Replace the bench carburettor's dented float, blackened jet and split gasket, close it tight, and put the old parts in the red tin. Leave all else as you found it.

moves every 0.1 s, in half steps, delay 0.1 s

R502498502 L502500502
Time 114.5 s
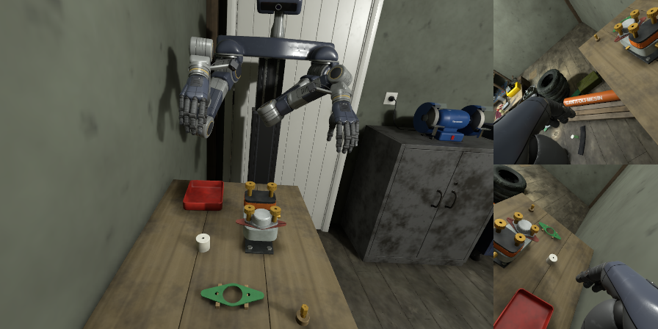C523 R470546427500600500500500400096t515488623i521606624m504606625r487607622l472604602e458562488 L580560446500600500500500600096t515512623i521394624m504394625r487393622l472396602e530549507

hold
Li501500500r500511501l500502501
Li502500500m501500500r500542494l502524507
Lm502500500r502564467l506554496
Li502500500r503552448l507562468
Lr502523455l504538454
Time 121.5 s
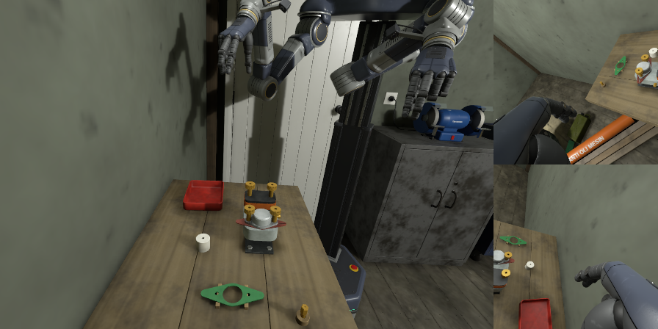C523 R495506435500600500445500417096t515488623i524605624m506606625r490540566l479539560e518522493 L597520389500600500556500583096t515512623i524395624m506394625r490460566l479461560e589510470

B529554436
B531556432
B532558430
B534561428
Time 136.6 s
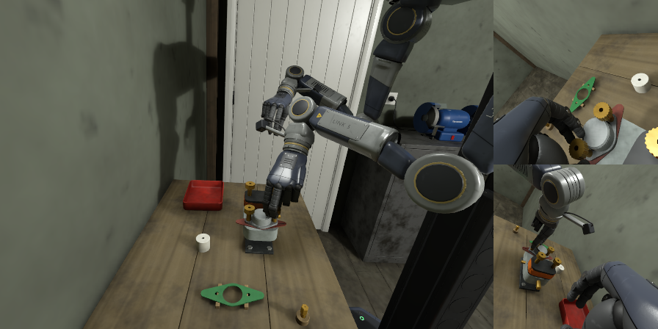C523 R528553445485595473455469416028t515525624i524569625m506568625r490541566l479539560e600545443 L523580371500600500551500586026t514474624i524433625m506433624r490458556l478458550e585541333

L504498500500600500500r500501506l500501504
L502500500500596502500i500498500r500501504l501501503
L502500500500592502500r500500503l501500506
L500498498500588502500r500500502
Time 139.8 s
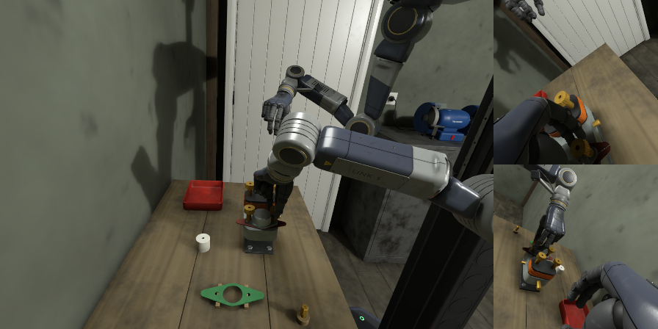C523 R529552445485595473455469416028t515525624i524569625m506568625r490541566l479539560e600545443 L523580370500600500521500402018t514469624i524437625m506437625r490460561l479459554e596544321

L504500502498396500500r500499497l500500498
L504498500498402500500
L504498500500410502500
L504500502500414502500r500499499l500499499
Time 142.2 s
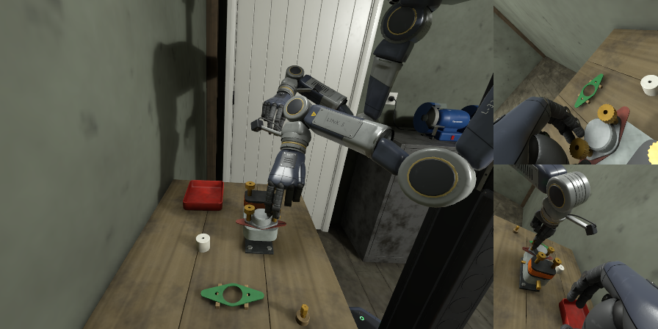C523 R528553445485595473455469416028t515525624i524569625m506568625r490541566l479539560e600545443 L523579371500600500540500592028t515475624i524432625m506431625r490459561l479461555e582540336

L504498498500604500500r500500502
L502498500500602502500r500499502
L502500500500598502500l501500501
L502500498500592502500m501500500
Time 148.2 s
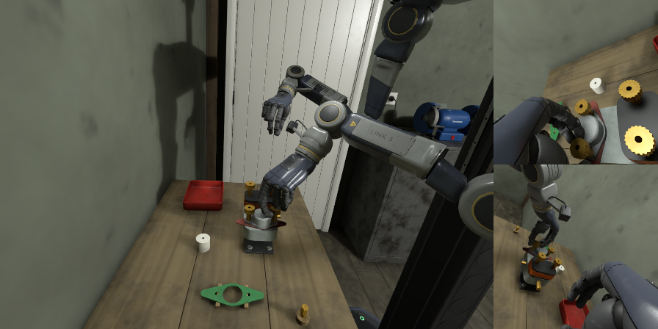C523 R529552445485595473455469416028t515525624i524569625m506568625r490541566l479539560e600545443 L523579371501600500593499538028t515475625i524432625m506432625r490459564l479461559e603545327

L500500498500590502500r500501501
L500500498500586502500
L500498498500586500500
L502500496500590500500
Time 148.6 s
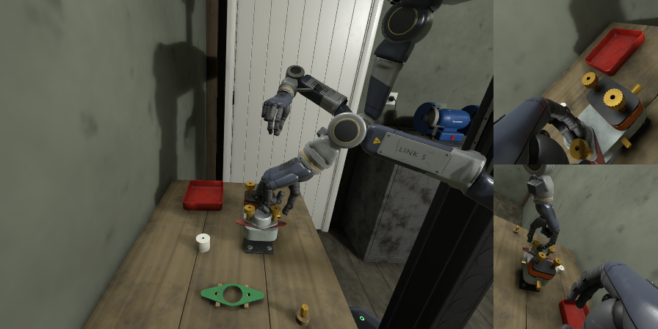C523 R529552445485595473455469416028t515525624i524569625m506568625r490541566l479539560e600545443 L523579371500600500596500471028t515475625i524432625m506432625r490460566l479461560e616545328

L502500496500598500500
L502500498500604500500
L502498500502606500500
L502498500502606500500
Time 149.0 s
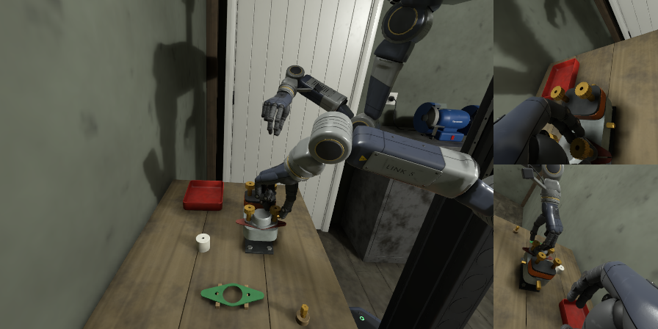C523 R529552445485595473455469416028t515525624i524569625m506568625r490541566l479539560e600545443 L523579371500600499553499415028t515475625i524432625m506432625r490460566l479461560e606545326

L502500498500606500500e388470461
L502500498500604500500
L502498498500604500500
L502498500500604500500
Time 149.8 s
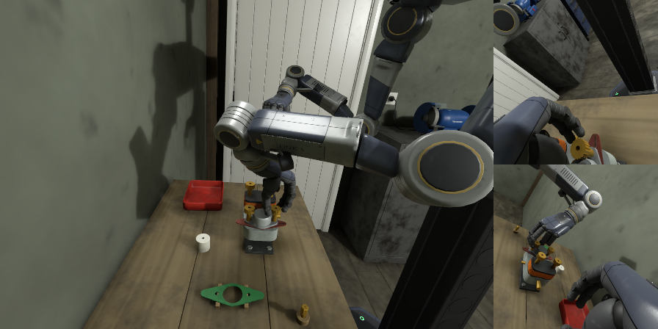C523 R528552445485595473455469416028t515525624i524569625m506568625r490541566l479539560e600545443 L523579371500600500416500446027t515474625i524432625m506432626r490460566l479461560e563528322

L502500500500528500500i499501500m500501500
L502498498500500500500t501492498i499503499m500503499r500500499l500500499
L504498498500472500500t501486495i499506498m500506497r500500497l501500497
L504500498500444500500t502483494i499508497m500507496
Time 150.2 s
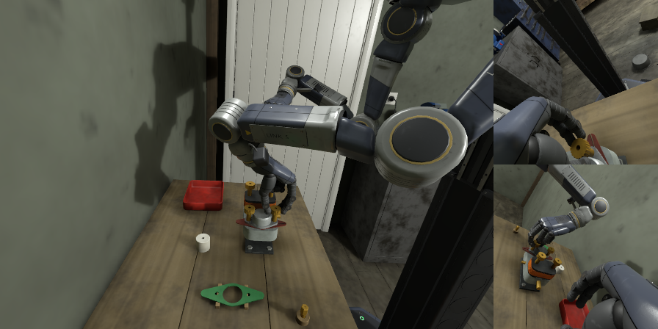C523 R529552445485595473455469416028t515525624i524569625m506568625r490541566l479539560e600545443 L522579371500600500405500468020t515471625i524436626m506436626r490460566l479461560e559524325

L504500498500418500500m500507497r500500497
L504498498500402502500t502483495i499508498m500508497r500500497l501500497
L504498498500396502500
L504498500500396500500r500500497
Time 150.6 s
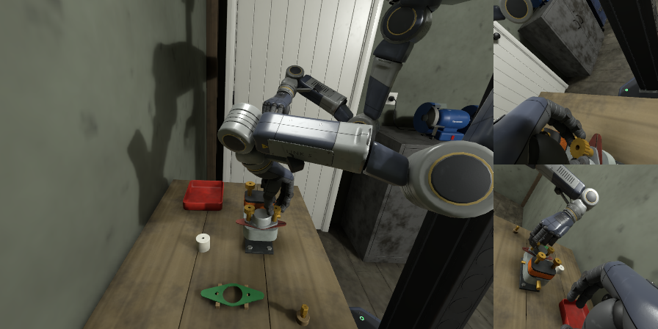C523 R528552445485595473455469416028t515525624i524569625m506568625r490541566l479539560e600545443 L523579371500600500437500422017t514469624i524437625m506437625r490460562l479461556e571533319

L504498500502396500500t503483495r500499497l500500498
L504498500500396500500
L504498500500396500500
L504498500500396502500t504483495r500499498l500499498
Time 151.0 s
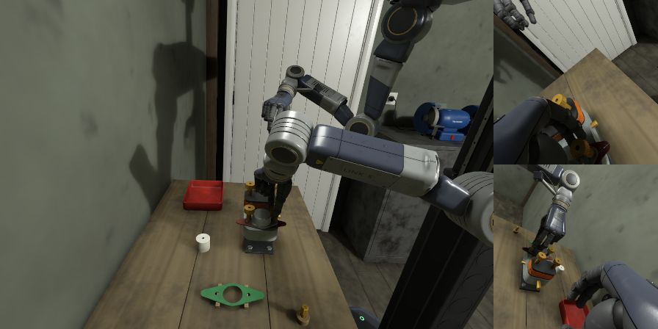C523 R528552445485595473455469416028t515525624i524569625m506568625r490541566l479539560e600545443 L523579371500600500511500401017t513469624i524437625m506437625r490459558l479461553e593543322

L504500500498394502500
L504500502498398500500
L504498502500406500500r499499499l500499499
L504498502500412502500
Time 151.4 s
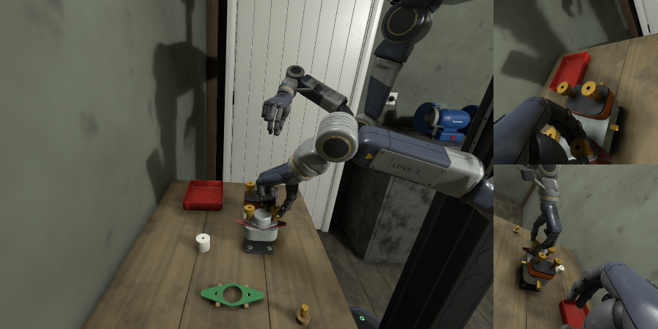C523 R529552445485595473455469416028t515525624i524569625m506568625r490541566l479539560e600545443 L523579370501600500578499437017t514469624i524437625m506437625r491459557l479460552e612546328

L502498502498412502500
L502500502498414500500
L502500502500412500500
L502498502500408500500
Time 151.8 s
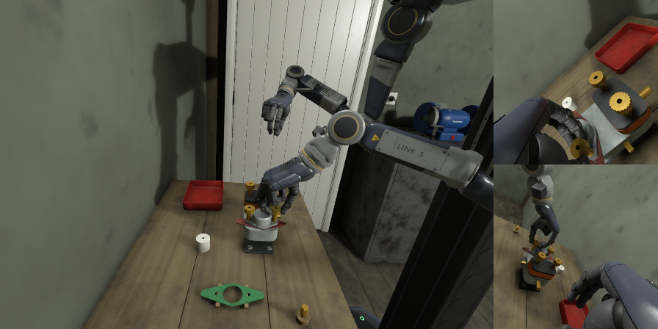C523 R529552445485595473455469416028t515525624i524569625m506568625r490541566l479539560e600545443 L523579371500600501600500499017t515469624i524437625m506437625r490458556l478459551e613546328

L502498502498404500500e392488503
L502500502498400500500
L500498500498396500500
L500498500498396498500
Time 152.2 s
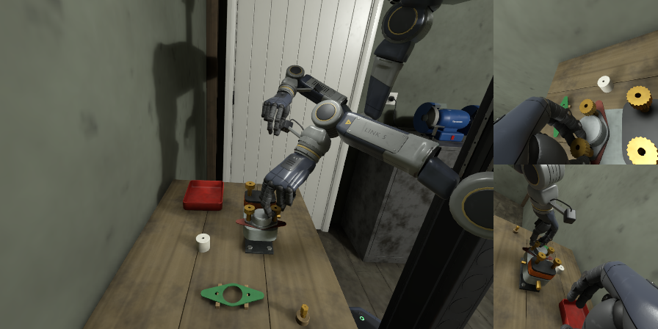C523 R528552445485595473455469416028t515525624i524569625m506568625r490541566l479539560e600545443 L523579371499600501576500565017t515469624i524437625m506437625r490458556l478459551e594544328

L500498500498410498500t502490497i499505498m500505498
L502498500500448498500t500498500i500501500m500501500
Lt500501500i500499500m500499500
Lt500502500i500497500m500498500
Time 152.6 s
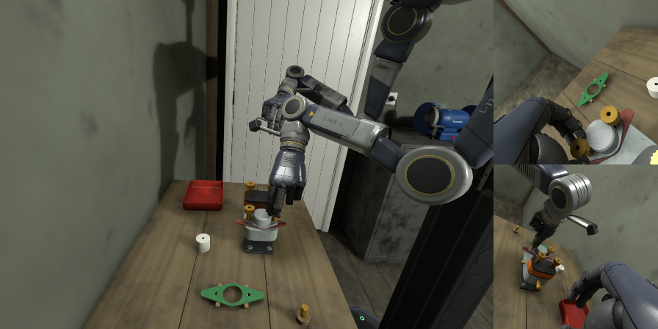C523 R528553445485595473455469416028t515525624i524569625m506568625r490541566l479539560e600545443 L523579371499600500525500597018t514470624i525437625m506436625r490458556l478459551e580538338

L502498500500500500500t501503500i500496500m500496500
Lt501503500i500496500m500496500
Lt501503500r500500501l500500501
L502500498r500500503l500500503
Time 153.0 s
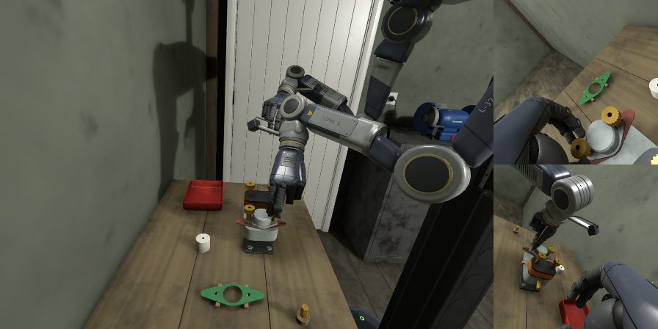C523 R529552445485595473455469416028t515525624i524569625m506568625r490541566l479539560e600545443 L523579371499600500524500597025t514473624i525433625m506433625r490458556l478459551e579538339

L502500498500516500500i499499500r500501504l500501503
L502500496500556500500i499500500r500502507l501502505
L504500496500590500500r500501505l500500503
L506498498500602500500l500500503
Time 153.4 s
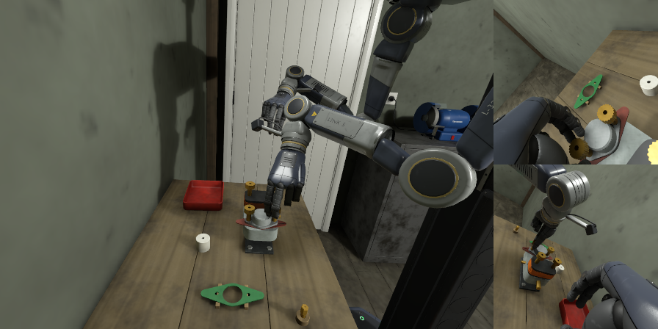C523 R528553445485595473455469416028t515525624i524569625m506568625r490541566l479539560e600545443 L523579371500600500541500591028t515475624i524431625m506431625r490459561l478460555e583540335

L506498500500604500500r500500502l500500502
L504498500500602502500r500500502
L502500498500598502500l501500501
L500500498500594502500r500500501l501500501
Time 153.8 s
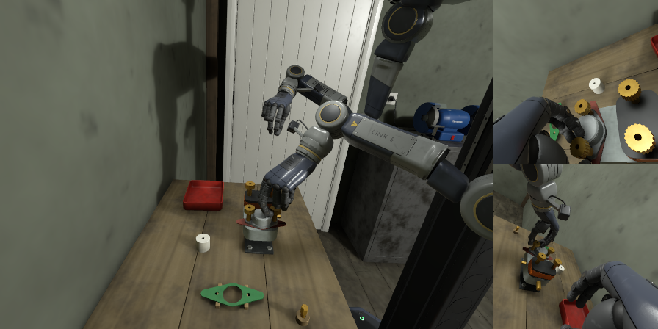C523 R529552445485595473455469416028t515525624i524569625m506568625r490541566l479539560e600545443 L523579371501600500593499536028t515475624i524431625m506431625r490460565l478461558e603545327

L500500498500590502500
L500500498500588502500
L502498496500586502500l500500501
L502500496500590500500
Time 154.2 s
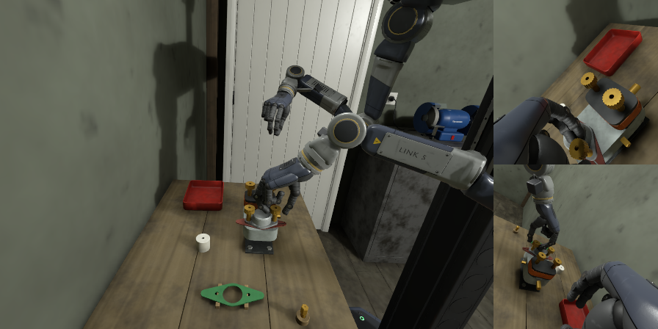C523 R529552445485595473455469416028t515525624i524569625m506568625r490541566l479539560e600545443 L523579371500600500595500469028t515475624i524431625m506431625r490460566l479461559e616545328

L502500498500598500500
L500498498500604500500
L500498498500606500500
L502498500500606500500
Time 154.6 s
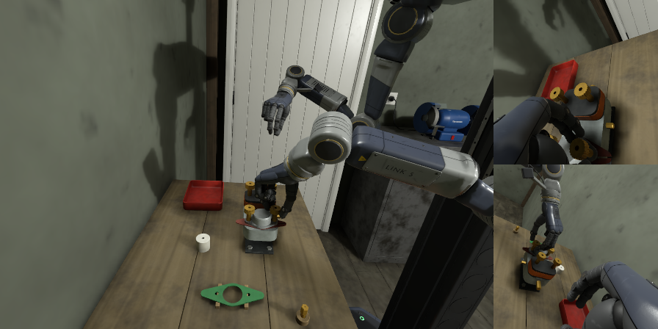C523 R529552445485595473455469416028t515525624i524569625m506568625r490541566l479539560e600545443 L523579371500600499551500414028t515475624i524431625m506431625r490460566l478461560e605545326

L502500500500604500500
L502500500500604498500
L504498500500606498500
L502498500500606500500
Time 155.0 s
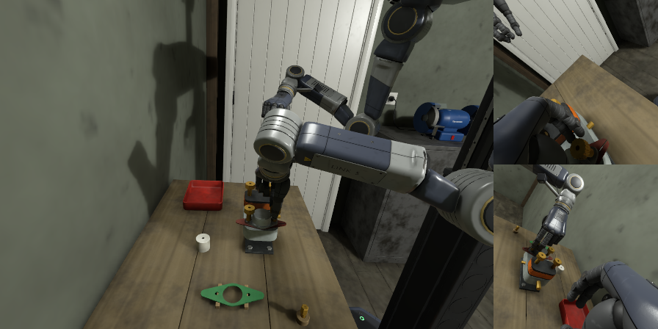C523 R528552445485595473455469416028t515525624i524569625m506568625r490541566l479539560e600545443 L523579371500600500475500403028t515475624i524431625m506431625r490460566l478461560e583539319

L502498500500604500500
L502498500500594500500t500495500i500505500m500505500
L502498498502574500500
L502498498502550500500t500495500i500505500m500505500
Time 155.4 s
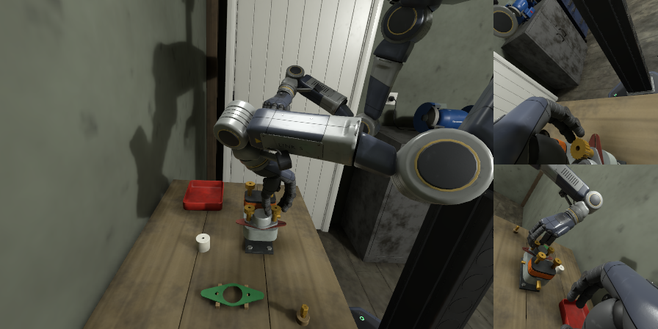C523 R528552445485595473455469416028t515525624i524569625m506568625r490541566l479539560e600545443 L523579371500600500415500448027t515474624i524432625m506432625r490460566l478461560e563528322

L502500500500526500500t500499500i500501500m500501500
L502500498498498500500t500493498i499503499m500502499l501500499
L502500498500468500500t501487496i499506498m500505498r500500497l501500497
L504500498500440502500t502483495i499508498m500507497
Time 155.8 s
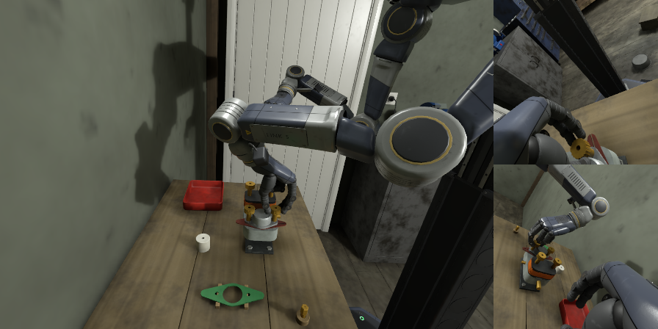C523 R529552445485595473455469416028t515525624i524569625m506568625r490541566l479539560e600545443 L523579371500600500405500467021t515471625i524435626m506436625r490460566l479461559e559524325

L504498498500414502500i499508498r500500497
L504498498500396500500t502484495i499509497m499508497r500500497l500500498
L504498498502390500500l501500498
L504498500500390500500r500500497l501499498
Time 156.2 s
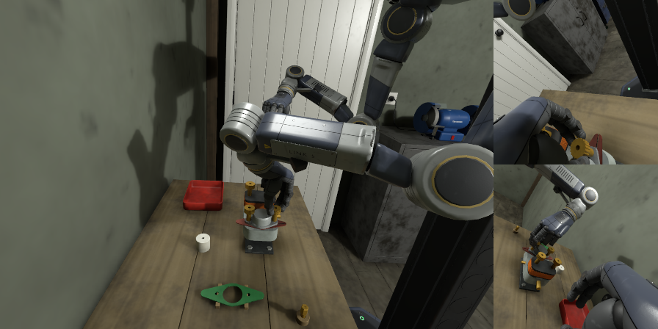C523 R528552445485595473455469416028t515525624i524569625m506568625r490541566l479539560e600545443 L523579371500600500441500420018t514470624i524437625m506437625r490460562l479461556e572534320

L504500500500390500500t503484495i498508498r500500497l500499498
L504500500500390500500
L504498500500390500500r500499497l500500498
L504498500500392502500
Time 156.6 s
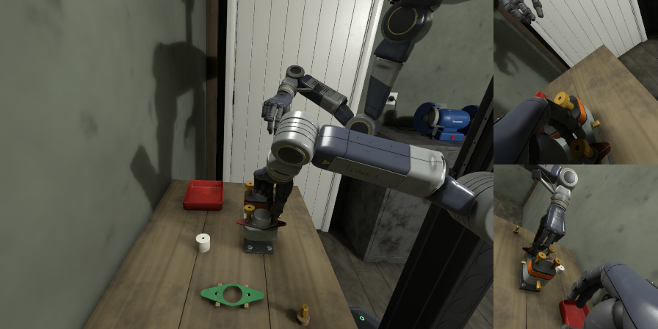C523 R529552445485595473455469416028t515525624i524569625m506568625r490541566l479539560e600545443 L523579371500600500520500402018t514469624i524437625m506437625r490460559l479460554e596544323

L504500500498398502500t503484495l500499498
L504500502498404500500
L502498502500410500500r500499499
L502500502500414500500
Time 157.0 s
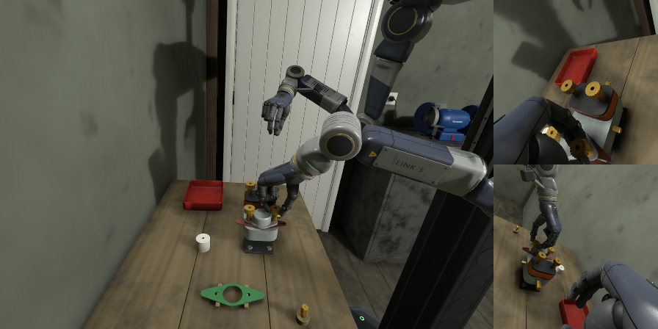C523 R529552445485595473455469416028t515525624i524569625m506568625r490541566l479539560e600545443 L523579371500600500583500444018t515469624i524436625m506437625r490459557l478459552e614546328

L504500502498416500500
L504500502498414500500r499498499
L502500502500410500500
L502500502500404500500
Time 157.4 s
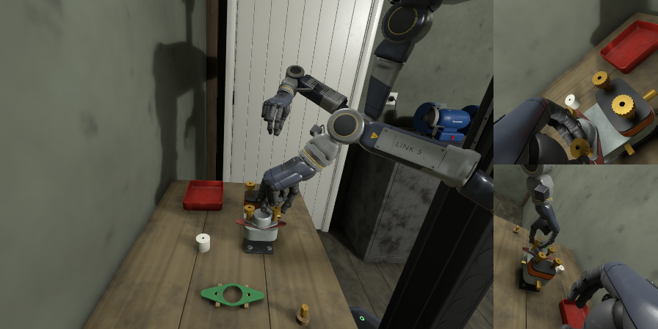C523 R528552445485595473455469416028t515525624i524569625m506568625r490541566l479539560e600545443 L523579371500600500600500506018t515469624i524436625m506437625r490458556l478459551e612546327

L502500500500398500500e385486513
L500500500498394498500
L500498500498392498500
L502498502500410498500
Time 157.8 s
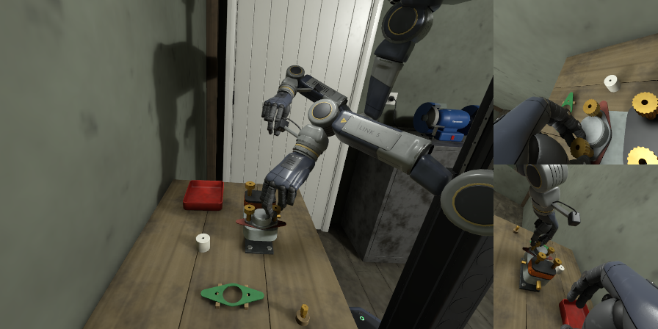C523 R529552445485595473455469416028t515525624i524569625m506568625r490541566l479539560e600545443 L523579371499600501569500573018t516469624i524436625m506437625r490457556l478458551e591543330

L502498500500434498500
L504498498500462498500e482488530
hold
Lt500485496i499510497
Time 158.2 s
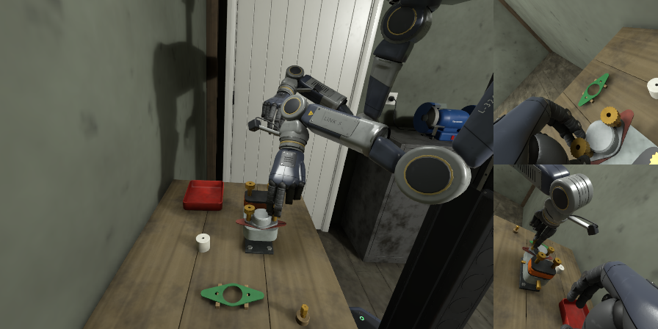C523 R528552445485595473455469416028t515525624i524569625m506568625r490541566l479539560e600545443 L523579371500600500524500597018t516469624i524436625m506437625r490457556l478458551e580539339

hold
L500498500
L500484502e518506525
L500472500e538508545
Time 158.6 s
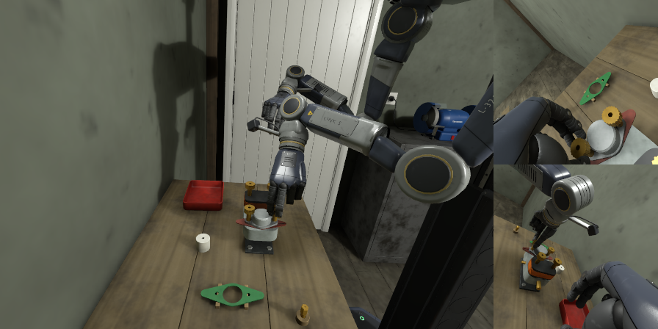C523 R529552445485595473455469416028t515525624i524569625m506568625r490541566l479539560e600545443 L523579371500600500523500597018t515469624i524437625m506437625r490457556l478458551e580538340

L506470500500506500500e541508539
L510472497500518500500e533508513
L514480497500538502500
L520492498500562502500
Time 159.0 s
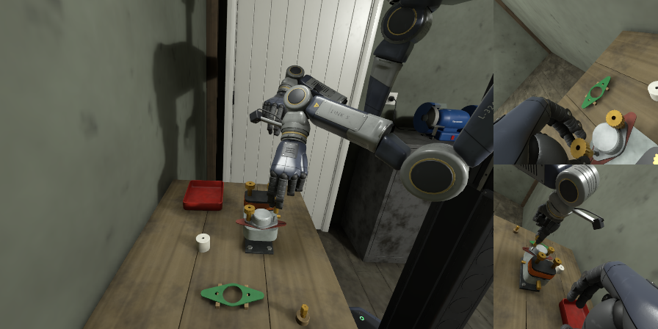C523 R529552445485595473455469416028t515525624i524569625m506568625r490541566l479539560e600545443 L523573371500600500530500596017t515470624i524437625m506437625r490457556l478458551e588540347

L526506500500582500500
L528510500500590500500
L530512502500592500500
L530512502500592500500
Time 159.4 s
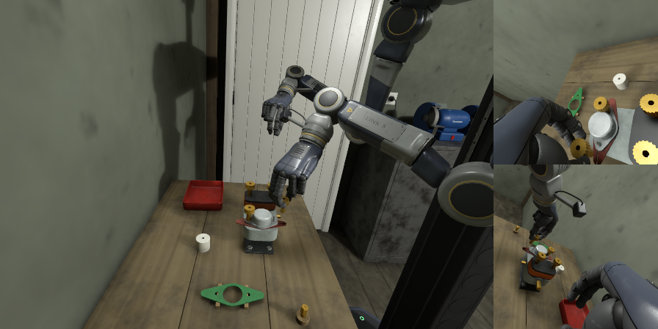C523 R528552445485595473455469416028t515525624i524569625m506568625r490541566l479539560e600545443 L528573372500600500576500565017t515470624i524437625m506437625r490457556l478458551e602545335

L528512502500592500500
L528512502500592502500
L528512502500590502500
L526512500500588500500
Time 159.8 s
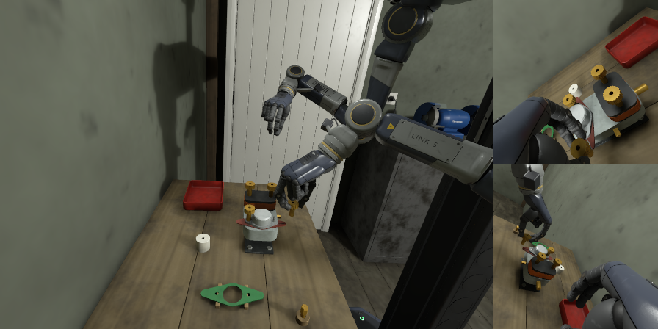C523 R529552445485595473455469416028t515525624i524569625m506568625r490541566l479539560e600545443 L534576372500600500600500500017t515470624i524437625m506437625r490457556l478458551e620545325

L526512500500588500500
L526510502500588502500
L526512502500590502500
L526514502500592500500
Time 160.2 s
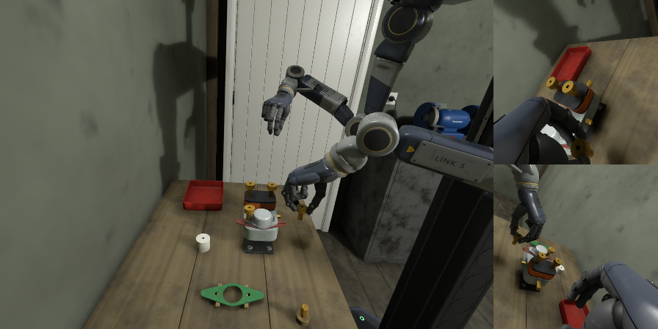C523 R529552445485595473455469416028t515525624i524569625m506568625r490541566l479539560e600545443 L540579373500600499579500439017t515470624i524437625m506437625r490457556l478458551e627544323

L528514504502592500500t501484495i498509497m501506498
L528522504502590500500
L526532502500584500500
L518544501500558500500
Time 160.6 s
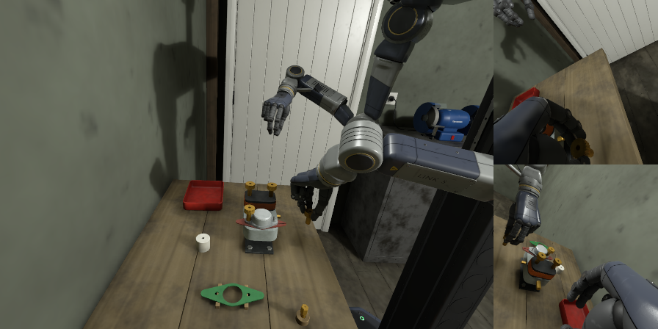C523 R528552445485595473455469416028t515525624i524569625m506568625r490541566l479539560e600545443 L545583373500600500523500403018t515470624i524437625m507437625r490457556l478458551e621545327

L510552501500530500500
L506548500500512500500
L504538498
L502520498
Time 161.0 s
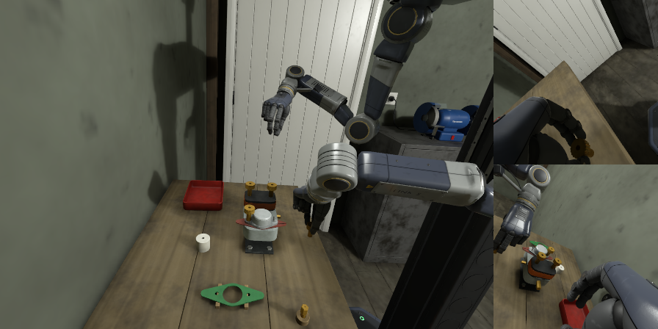C523 R528552445485595473455469416028t515525624i524569625m506568625r490541566l479539560e600545443 L548593374500600500494500400018t515470624i524437625m507437625r490457556l478458551e616546329

hold
hold
L502500500
L502510500
